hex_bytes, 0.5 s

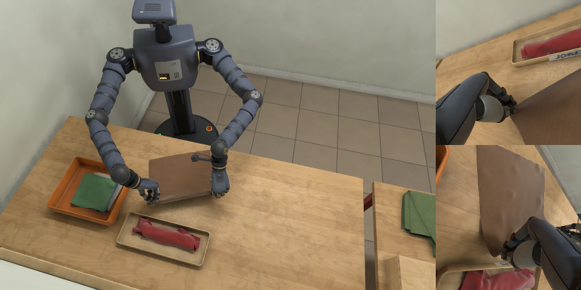R -311 1140 438, 7 85 -52, 63 36 69, 0, tips 14 40 125, 21 48 125, 3 49 126, -13 47 121, -28 49 109. L -33 1139 469, -16 99 -2, -17 0 99, 0, tips 14 -40 125, 22 -51 126, 4 -49 126, -13 -47 122, -27 -49 109. Base. Camera 1219, -1 85 53, 100 1 0

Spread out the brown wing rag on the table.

86C84D5DF7D58286BFFF480080080080080080080080080080080080080080080083E9C766E8BA7E080FFF5800800800800800800800800800800800800800800800800800800
